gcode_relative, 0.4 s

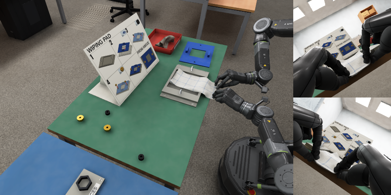R 440 -13 12, 67 34 -65, 63 18 75, 0, tips 14 45 124, 26 51 126, 7 58 124, -10 41 57, -22 41 52. L 437 69 14, 68 -33 -65, -64 16 -75, 0, tips 14 -39 125, 23 -49 125, 7 -50 126, -10 -41 57, -22 -42 51. Base. Camera 467 858 720, 28 -65 -71, -92 -40 0

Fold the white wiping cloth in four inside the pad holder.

T1 G91 G1 X-4.1 Y1.3 Z1.7 A0.0 B0.0 C0.5 S0.0
T1 M100 (thumb) -0.9 -2.9 1.4
T1 M100 (index) 1.2 1.9 1.2
T1 M100 (middle) -0.7 0.9 0.3
T1 M100 (ring) -0.9 1.4 -1.2
T1 M100 (little) -0.4 0.9 -1.0
T2 G91 G1 X-5.7 Y1.9 Z1.7 A0.0 B0.0 C0.5 S0.0
T2 M100 (ring) -0.9 -1.0 -1.0
